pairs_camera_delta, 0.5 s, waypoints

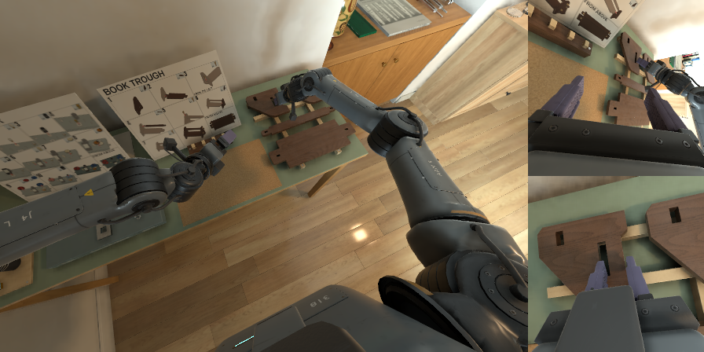R 76 -357 826, -24 -23 94, 92 -36 15, 32. L -133 -96 551, 20 -53 83, 70 -51 -50, 94. Base. Camera 703, 0 -36 -93

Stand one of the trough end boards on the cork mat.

R: position x=-9 y=-7 z=+34 rotation rx=+0.1 ry=+0.0 rz=+0.0 | L: position x=+0 y=+0 z=+0 | base forward=+0 left=+0 turn_left=+0.0
